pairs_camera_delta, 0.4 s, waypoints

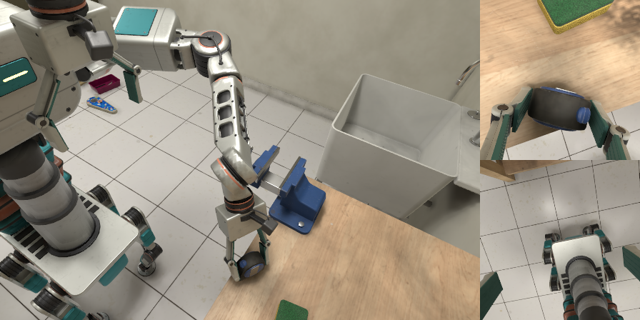R -236 -65 475, -7 68 73, -51 60 -61, 144. L 24 255 678, 14 89 44, -86 32 -39, 72. Camera 702, 8 -68 -73

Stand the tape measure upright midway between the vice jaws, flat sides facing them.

R: position x=+0 y=+0 z=+0 grip=+1 | L: position x=+4 y=-32 z=-33 rotation rx=+0.2 ry=-1.4 rz=-1.4 grip=-10
